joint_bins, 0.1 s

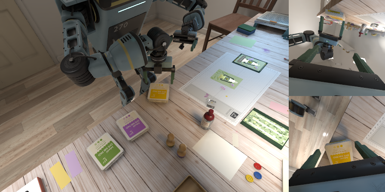R joints 107 31 -77 108 77 -99 124, 481 -117 794, 1 -1 -100, 76 65 0, 110. L joints 71 56 -63 130 -150 3 -153, 451 55 885, 42 -91 0, 91 42 1, 110. Torso joints 310. Camera 868 -485 1285, -55 39 -74, 65 75 -9

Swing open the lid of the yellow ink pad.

126 128 127 127 126 129 127 255 128 128 128 128 128 128 128 255 128
